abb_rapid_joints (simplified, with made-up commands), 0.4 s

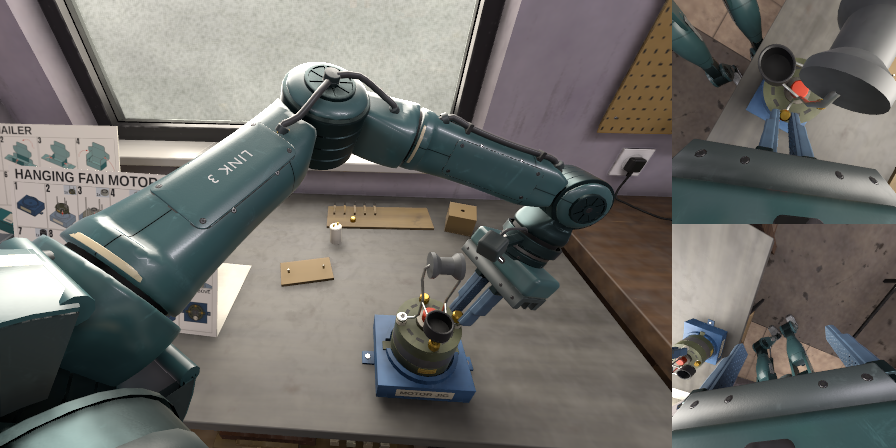R joints 108 65 -84 122 -71 105 -98, 351 -262 284, 1 0 -100, -37 -93 0, 110. L joints 103 4 -114 74 118 -94 21, 437 40 146, -30 27 -92, 67 74 0, 14. Torso joints 434. Base. Camera 101 48 525, 66 44 -61, 55 -83 0
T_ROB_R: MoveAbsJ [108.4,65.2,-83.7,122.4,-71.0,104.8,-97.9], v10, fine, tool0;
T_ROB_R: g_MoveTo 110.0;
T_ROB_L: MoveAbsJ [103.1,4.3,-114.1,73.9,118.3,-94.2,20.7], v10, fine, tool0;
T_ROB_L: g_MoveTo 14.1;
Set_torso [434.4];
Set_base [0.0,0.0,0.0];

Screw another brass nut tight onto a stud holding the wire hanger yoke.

T_ROB_R: MoveAbsJ [108.3,65.1,-83.7,122.4,-71.1,104.7,-97.9], v10, fine, tool0;
T_ROB_L: MoveAbsJ [106.8,3.2,-114.0,89.2,101.7,-90.7,-15.6], v200, fine, tool0;
T_ROB_L: g_MoveTo 0.3;
Set_torso [435.3];
